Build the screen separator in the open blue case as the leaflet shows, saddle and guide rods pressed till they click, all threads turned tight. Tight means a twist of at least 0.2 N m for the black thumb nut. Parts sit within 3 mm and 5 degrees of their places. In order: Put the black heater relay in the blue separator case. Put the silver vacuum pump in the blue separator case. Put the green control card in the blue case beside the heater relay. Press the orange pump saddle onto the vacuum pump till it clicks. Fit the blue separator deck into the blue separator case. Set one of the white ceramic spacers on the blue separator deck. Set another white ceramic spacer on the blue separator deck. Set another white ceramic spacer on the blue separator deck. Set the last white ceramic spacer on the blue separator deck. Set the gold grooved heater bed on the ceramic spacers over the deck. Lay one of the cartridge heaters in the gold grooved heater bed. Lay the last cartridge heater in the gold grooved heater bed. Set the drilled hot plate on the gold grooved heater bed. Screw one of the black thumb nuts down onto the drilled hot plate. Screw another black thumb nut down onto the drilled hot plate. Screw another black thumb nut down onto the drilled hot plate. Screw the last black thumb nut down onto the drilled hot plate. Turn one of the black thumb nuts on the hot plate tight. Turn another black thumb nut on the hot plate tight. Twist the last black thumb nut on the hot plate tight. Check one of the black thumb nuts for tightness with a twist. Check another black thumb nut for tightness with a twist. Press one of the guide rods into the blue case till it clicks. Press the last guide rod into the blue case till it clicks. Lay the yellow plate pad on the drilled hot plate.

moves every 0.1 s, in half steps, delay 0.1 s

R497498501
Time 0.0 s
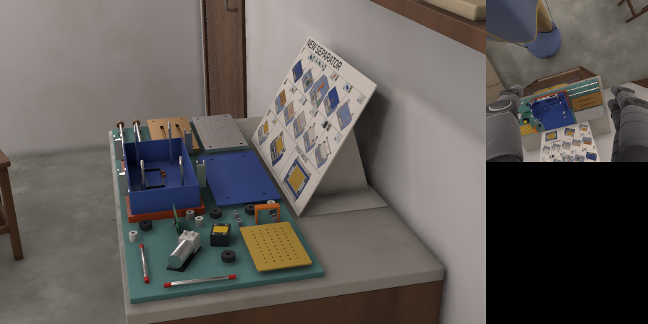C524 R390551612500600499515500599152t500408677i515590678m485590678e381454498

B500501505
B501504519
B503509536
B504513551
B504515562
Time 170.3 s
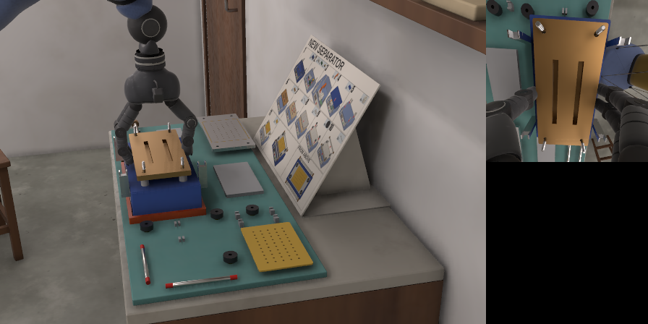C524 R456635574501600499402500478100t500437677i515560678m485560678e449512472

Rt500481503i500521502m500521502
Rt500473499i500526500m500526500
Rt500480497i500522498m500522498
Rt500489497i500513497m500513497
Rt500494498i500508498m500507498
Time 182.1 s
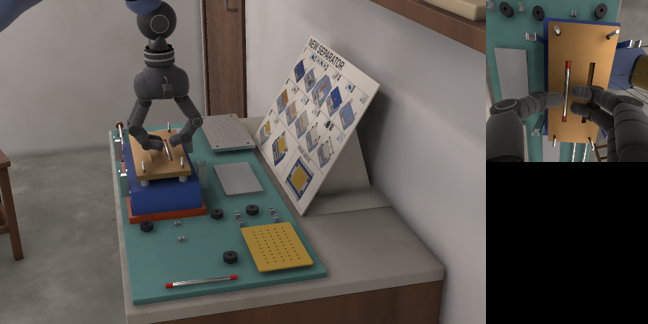C524 R461632575501600499403501477013t500482658i515517660m485517660e449512472

R514474435499468502500e478486435
R519476414500458500500e470484420
R523484402500452500500e470490409
R525494397500450500500e472500410
R524508398498450499500e476508416
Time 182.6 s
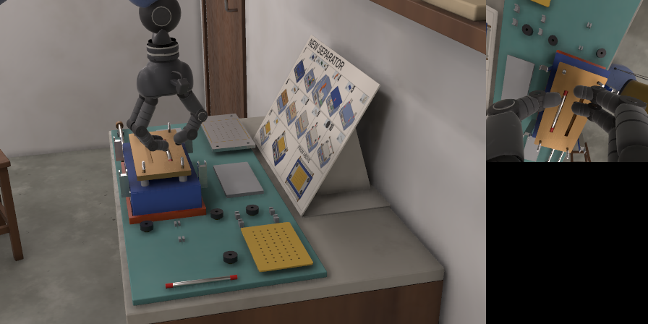C524 R466626557501600500414501448017t500479658i515519660m485519660e442508454

R523516402498452499500e479514421
R522526406498452499500e481518426
R521530408498454499500e481522428
R521532408498454499500e480524430
R521534408498454499500e480526430
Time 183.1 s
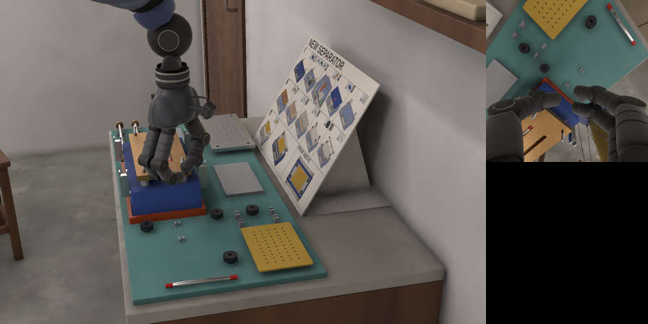C524 R472632530501600500445500417017t500479658i515519660m485519660e436511433

R521534408498454499500e479528431
R521534408498454499500e479530433
R521534408498454499500e483548426
R521534410500454500500e485564421
R520534412498456499500
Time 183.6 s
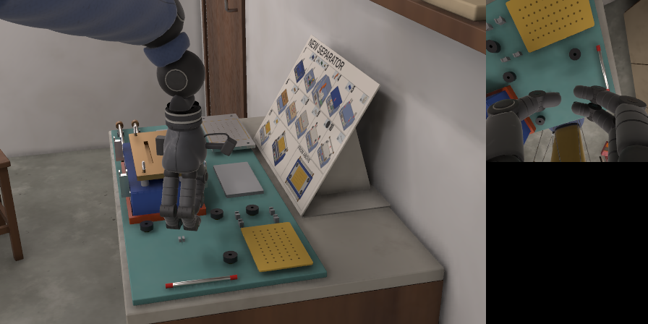C524 R478641506501600500484500401017t500479658i515519660m485519660e430519414

R518530417499460497500
R514526435499466497500
R510524453498474499500
R504524476498486499500
R500522494
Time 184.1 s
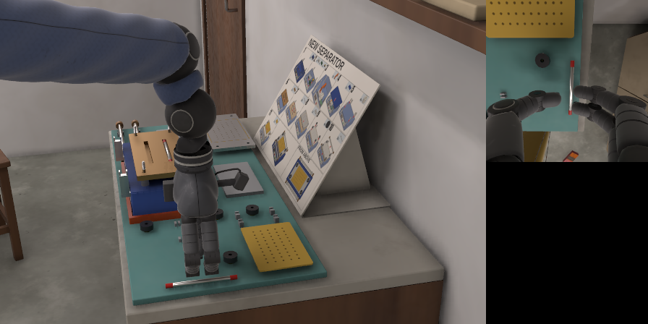C524 R483650486501600500518500402017t500479658i515519660m485519660e425530400

R497512501
hold
R497496501
hold
R497498501
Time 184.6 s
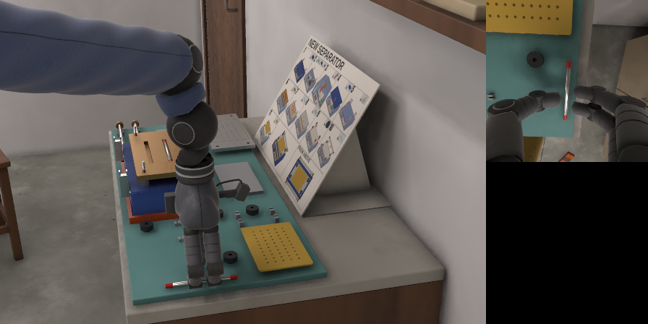C524 R483653485501600500519500402017t500479658i515520660m485519660e425531399

R497508501
R497518501e509526493
R497520501e510536489
R497516501e508534488
R497506501e504522493
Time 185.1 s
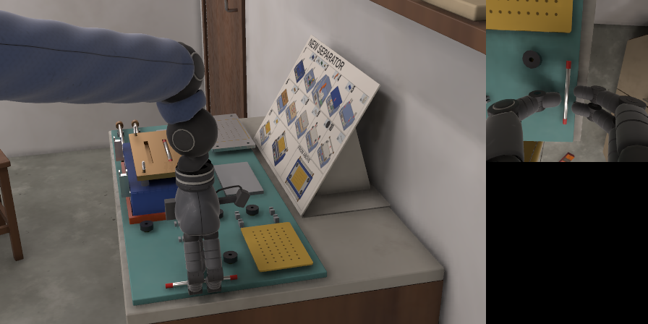C524 R483656485501600500519500402017t500479658i515520660m485519660e427535399

R497500501
hold
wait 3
Rt500506500i500495500m500496500
hold
R497500501m500495500
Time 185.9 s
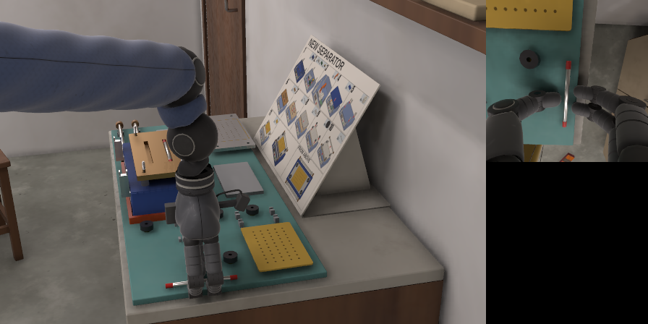C524 R483657485501600500519500402017t500480658i515519660m485519660e427537398

Rt500504500i500495500m500495500
hold
R497498503t500503500i500495500m500495500
Rt500503500i500495500m500495500
Rt500504500i500495500
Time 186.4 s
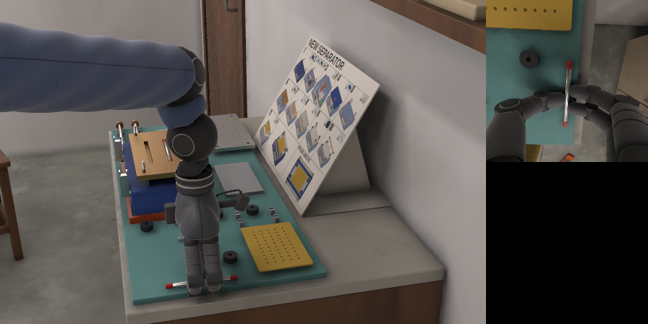C524 R483657485501600500519500402004t500486658i515512660m485513660e427537398

Rt500500499i500500499m500500499
Rt500501498i500499499m500499499
Rt500502498
Ri500498499m500498499
hold
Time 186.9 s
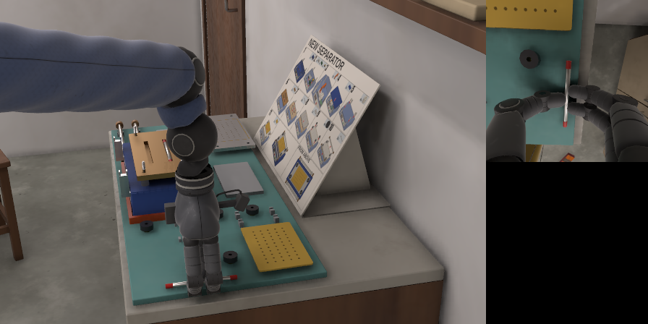C524 R483658485501600500519500402002t500487658i515511660m485511659e427537398

hold
R497480501
R496462507500502500500
R489452526500512500500t500502499i500498499
R481452550500524500500t500503499
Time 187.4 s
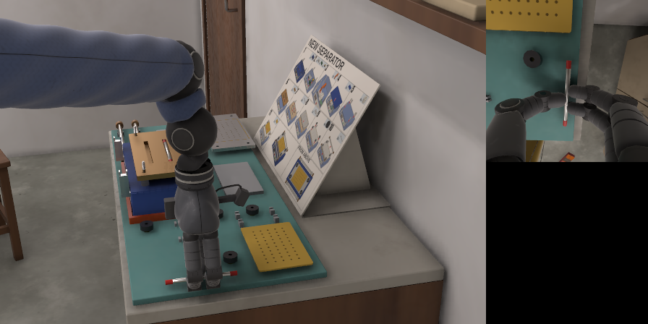C524 R483654485501600500519500402001t500487658i515511659m485511659e426536398

R474444576500536500500e519464544
R467436590499544502500m500498499e523456557
R464432600499548502500i500497499e523456561
R462434599499548502500e523462563
R461438601500550500500e522464565
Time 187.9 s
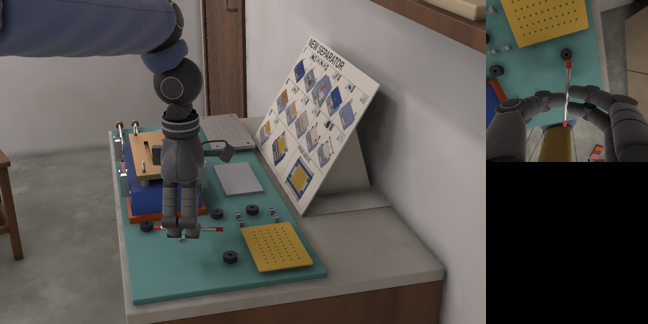C524 R476640504501600500486500401001t500488658i515511660m485511659e431526410

R462442603500552500500e522460571
R461454607502554501500e514442583
R460466609501554503500e512446587
R458480608501554503500e524470584
R459492606502554501500e533492581
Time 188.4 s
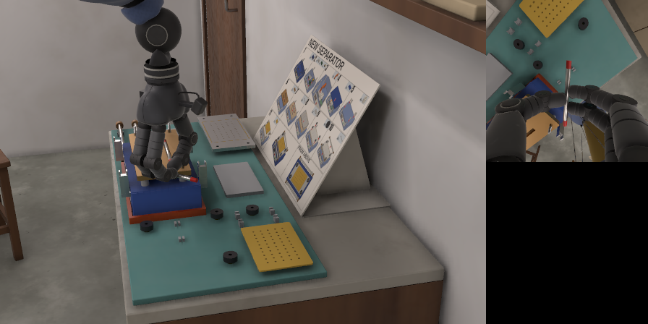C524 R466627531501600499442500418001t500488658i515511660m485511659e435512431

R462504605502552501500e537502583
R460512605500552500500
R462514603500552500500
R462512597502548501500
R468510580502540501500e525514568
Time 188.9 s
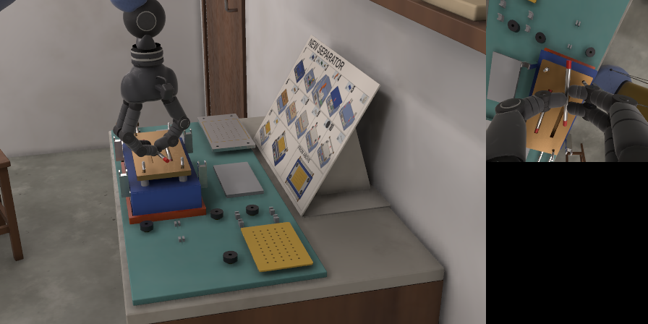C524 R456628559500600498411499454001t500488658i515511660m485511659e444510456

R474510563502532501500e517510555
R484514539502518501500
R492518518502508501500
R496512505
hold
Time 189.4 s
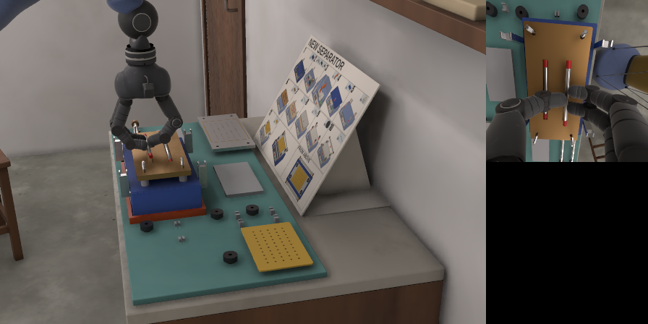C524 R451633573499600499403499477001t500488658i515511660m485511659e449513469

R497498501501500498500
hold
hold
hold
R499498504
R499500504
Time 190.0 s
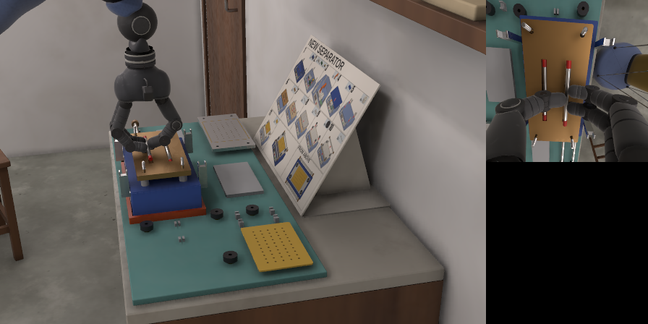C524 R451633573500600500403500477001t500488658i515511660m485511659e449514469

R499504504
R499504504
R497504501
R497502501
hold
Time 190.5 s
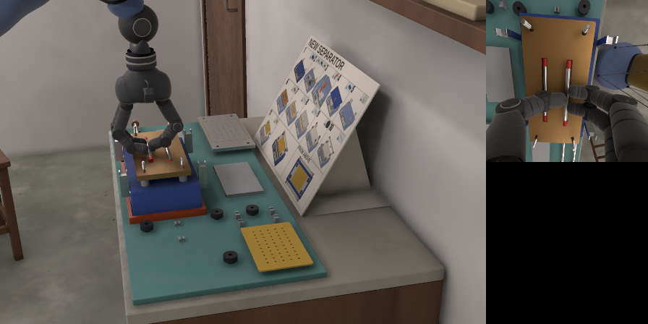C524 R452635573500600500403500477001t500488658i515511660m485511659e450514469

hold
R497498501m500499500
Rt500501500i500499500
Rt500499500i500501500m500501500
Rt500497500i500502500m500502500
Rt500496500i500504500m500504500
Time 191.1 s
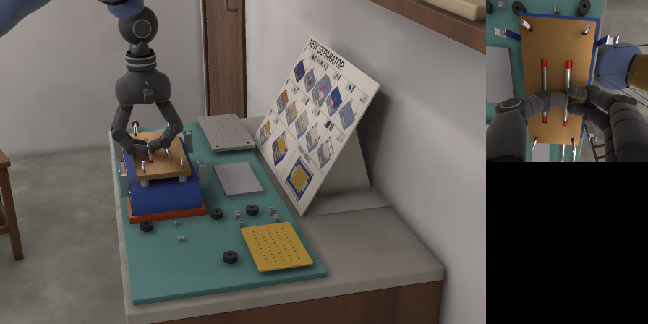C524 R452635573500600500403500477001t500487659i515511660m485511660e450515469

Rt500495500i500506500m500505500
hold
hold
hold
hold
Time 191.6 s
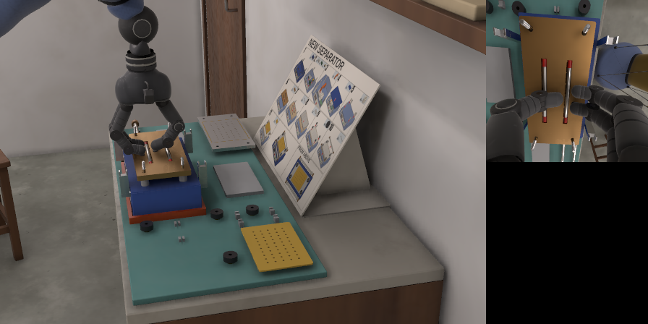C524 R452635573500600500403500477012t500482659i515517660m485516659e450515469

Rm500501501
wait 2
R497486501
R497474503
R502470511
R507474522
R512480532498502499500
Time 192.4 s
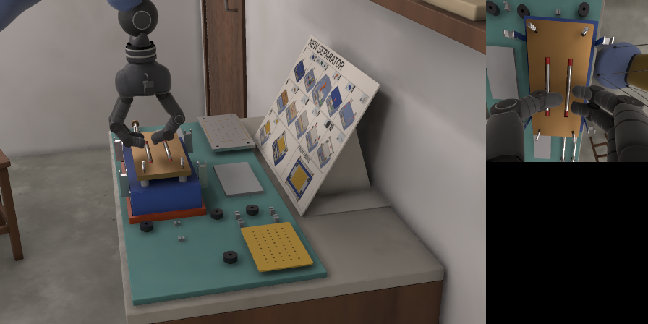C524 R452630574500600500403500477013t500482659i515517660m485517660e449513469

R515484537
R512488532
R507492522
Re498496506
hold
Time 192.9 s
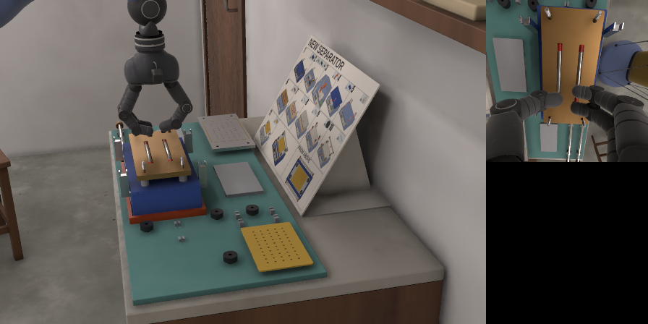C524 R455628581500600499402500478013t500482659i515517660m485517660e449511477

hold
R499498504
hold
Rt500491508i500509508m500509507
Rt500469520i500531519m500531519
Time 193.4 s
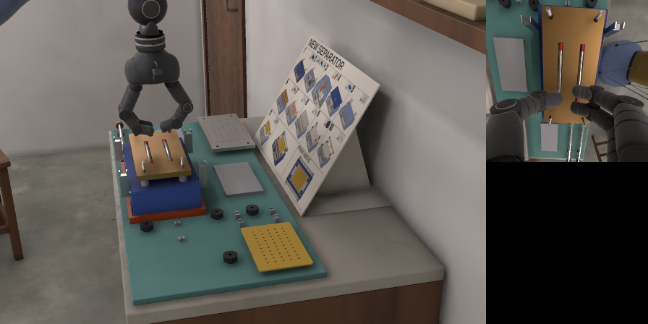C524 R456628582500600499402500478013t500481659i515517660m485517660e448510477

Rt500444521i500550520m500551520
Rt500441511i500558511m500559511
Rt500455499
Rt500476495i500524497m500525497
Ri500513497m500512497
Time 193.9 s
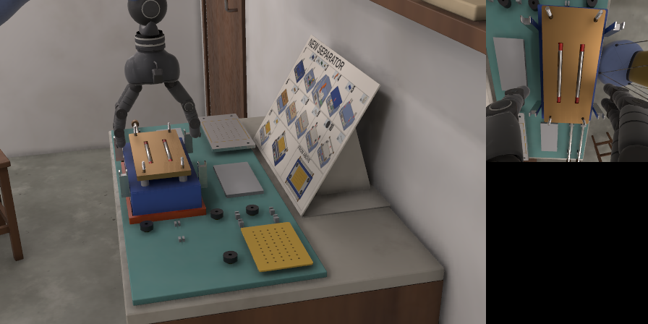C524 R456627582500600499402500478144t500414678i515581680m485581680e448510477

hold
hold
hold
R505488516t500506500i500496500m500496500
R514478534t500513500i500488500m500488500
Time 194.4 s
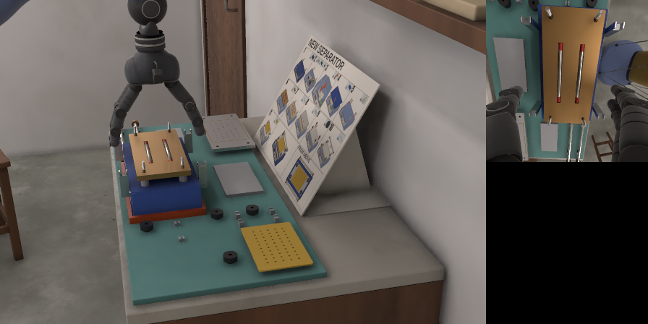C524 R456627582500600499402500478152t500408676i515590678m485590678e448510477

R526468560t500512500i500488500m500488500
R538466581t500510500i500489500m500489500
R543478597t500507500i500489500m500489500
R545498602t500506500i500496500m500496500e501510600
R546520600t500505500i500496500m500496500e505522601
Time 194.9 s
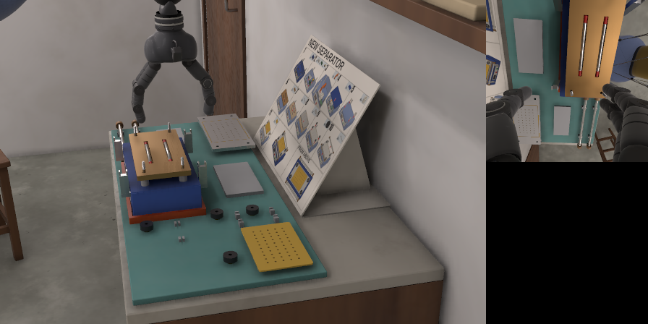C524 R465621601500600499402499478125t500425677i515572678m485572678e448509493

R545534596t500499500i500500499m500500499e507532597
R544544593t500504502i500491501m500491501
R540550592t500499500i500498500m500498500
R540552592t500505500i500496500m500496500
R541552590t500518500i500487500m500487500
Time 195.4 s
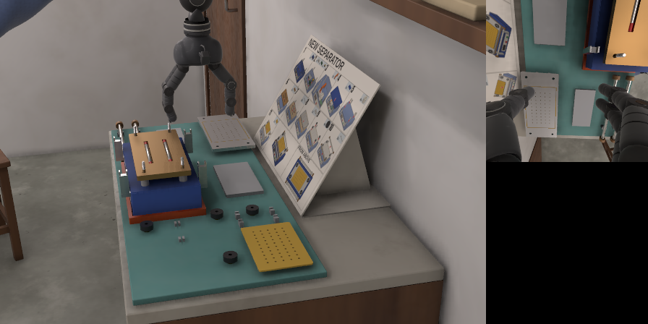C524 R477632625499600498402499478116t500428678i515567679m485567679e449517520

R541550588503498497500t500502500i500499500m500499500
R538550585t500498499i500504500m500504500
R533544575501500496500t500491499
R526536560t500496499
R515530537
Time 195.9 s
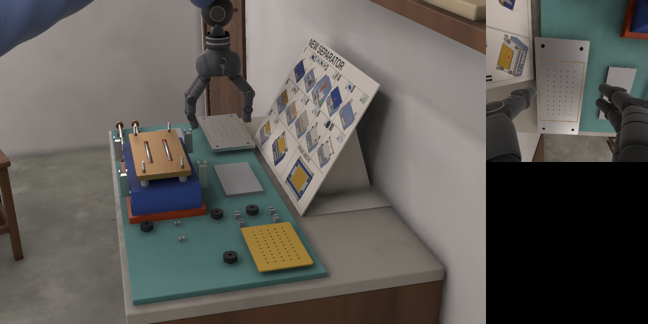C524 R487644647499600499403499478114t500431677i515568679m485567679e447531545

R507526515
R501514503
hold
hold
hold
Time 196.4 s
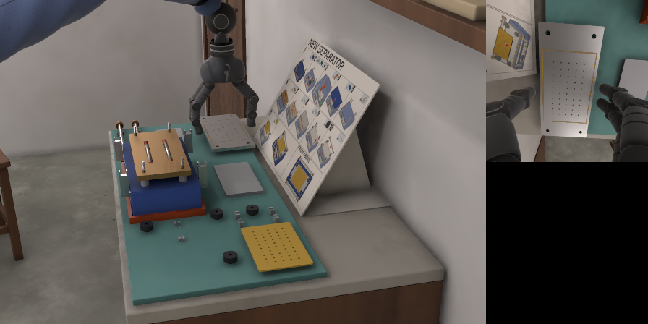C524 R489649651500600499403500478115t500430677i515568678m485568679e446536551

R498498499
R499498497
Re499502502
R499498497
hold
hold
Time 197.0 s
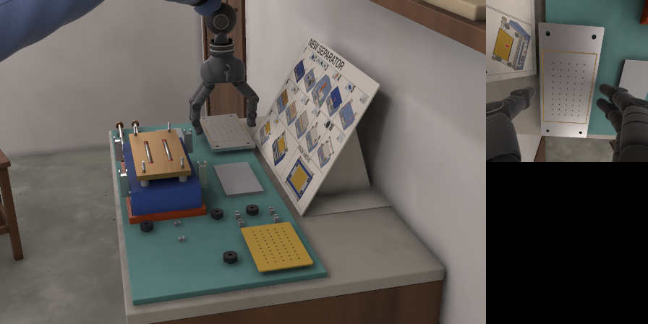C524 R489649650501600499403500478115t500430677i515568678m485568678e446535551

R496506499
R496516499
R498518499
R498514499
R498506499
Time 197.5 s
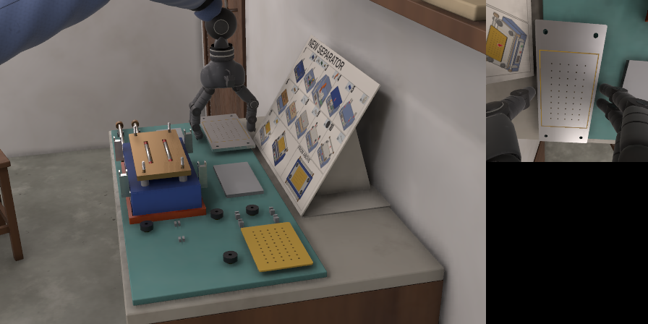C524 R489652650500600499403500478115t500430677i515568678m485568678e447537551

hold
R498500499
Rt500508500i500496500m500496500
hold
R498500499501500498500m500496500
Rt500497500i500496500m500495500
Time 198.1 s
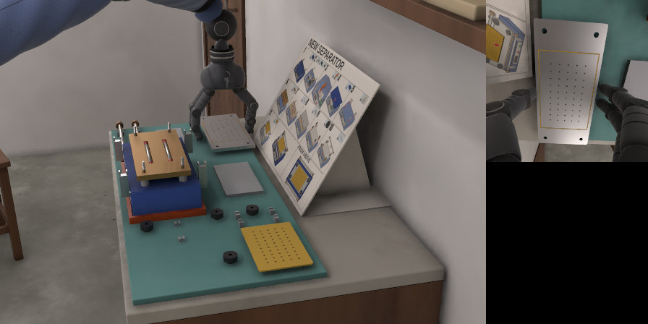C524 R489653650500600499403500478109t500436677i515567678m485567678e447538551

Ri500495500
Rm500495500
Ri500495500m500494500
Ri500495500
Ri500494500m500494500
Rm500494501
Ri500494501
Ri500494501m500494501
Ri500499500
hold
Rm500495500
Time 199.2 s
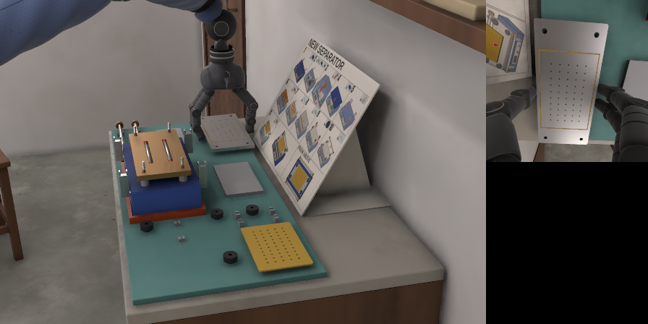C524 R489653650500600499403500478108t500432677i515562678m485562678e447538551

hold
Rm500499500
Rt500508500i500495500m500495500
Rt500516500i500488500m500489500
Rt500524499i500482500m500482500
Rt500523499i500480500m500480500
Rt500523499i500478500m500479500
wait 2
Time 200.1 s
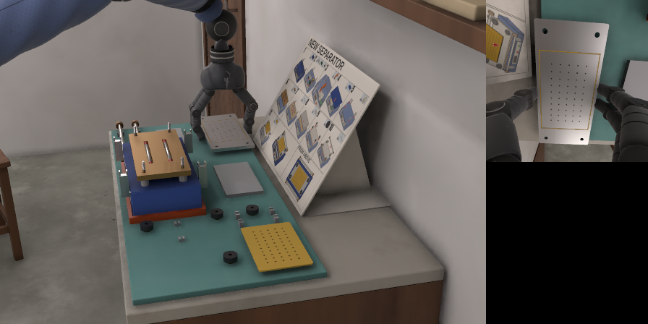C524 R489653650500600499403499478100t500438677i515561678m485561678e447538551

hold
R502482501
R499464497
R491444482
R481430464
R473420444e502442439
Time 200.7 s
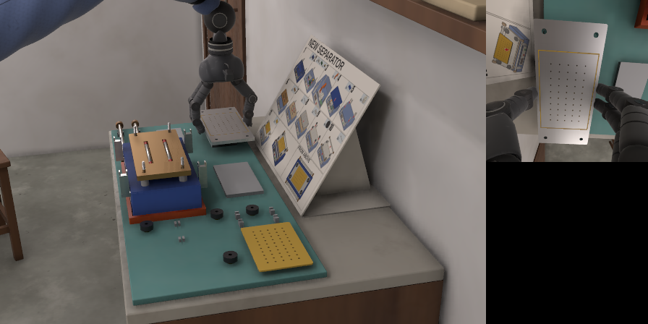C524 R488646648501600499403501478100t500437677i515559678m485559678e447534548

R467418431e500438426
R462424421e503442417
R459434416e505452411
R460448412e506458409
R459460410499500504500e506468409
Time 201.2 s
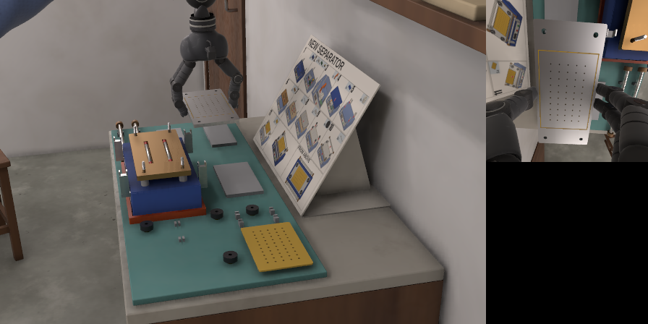C524 R479628629502600500403502478100t500437677i515559678m485559678e447518527

R458474407e507476407
R459482405e507482407
R457490403e507488407
R457494403e507494407
R457496405e502496408
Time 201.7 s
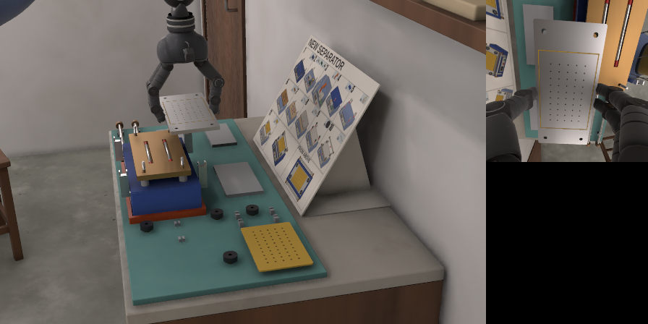C524 R468624604501600500403501478100t500437677i515559678m485559678e449511500

R458496407e499496411
R459496410e496496414
R463496417e495498422
R470496433e494502437
R475496449e495502452
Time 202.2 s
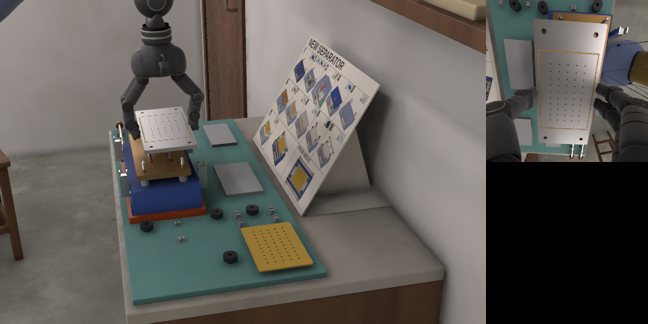C524 R459624580501600500403501478100t500437677i515559678m485559678e448509476

R483502469e499506472
R491506484e503506486
R495504496499498502500e503506497
R497498501499498502500e503504499
Re502504501
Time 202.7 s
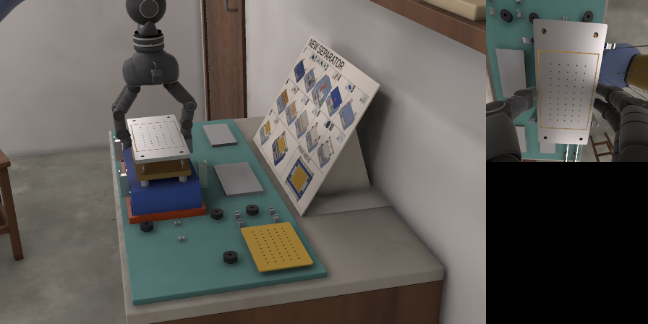C524 R456625574500600500403500477100t500437677i515559678m485559678e447510468

R497494501
hold
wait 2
R497494503
hold
R497494503
